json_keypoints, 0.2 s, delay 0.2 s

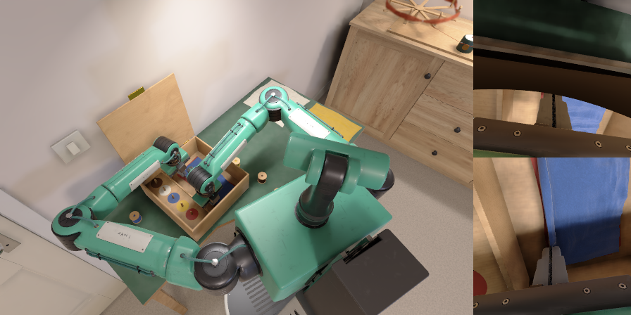R 380 142 36, 4 -13 -99, 34 -93 14, 2. L 560 196 42, 5 -13 -99, 34 -93 14, 2. Base. Camera -95 275 1019, 51 -27 -82, -49 -87 -2
{"right": {"points": [374.6, 157.7, 155.0, 376.1, 152.6, 34.6, 383.6, 131.9, 37.6]}, "left": {"points": [554.3, 212.1, 160.6, 564.2, 185.8, 43.4, 556.6, 206.4, 40.2]}, "base": [0.0, 0.0, 0.000]}

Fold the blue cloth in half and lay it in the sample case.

{"right": {"points": [373.7, 160.7, 155.2, 371.5, 164.8, 33.4, 385.8, 125.5, 39.2]}, "left": {"points": [553.5, 218.5, 160.5, 566.6, 182.7, 44.8, 552.3, 222.0, 38.8]}}
